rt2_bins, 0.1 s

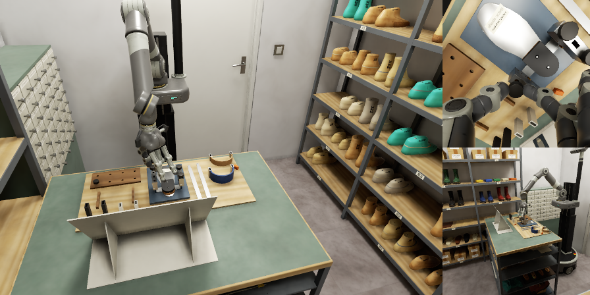R 610 -63 141, 0 0 -100, 80 61 0, 19, tips 0 -23 176, 30 103 174, 0 20 178, -30 95 176. Base. Camera 1594 -71 858, -80 25 -55, 27 96 4

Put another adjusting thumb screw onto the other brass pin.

0 128 128 128 127 128 128 248 128 128 128 128 128 128 128 128 128 128 128 128 128 128 128
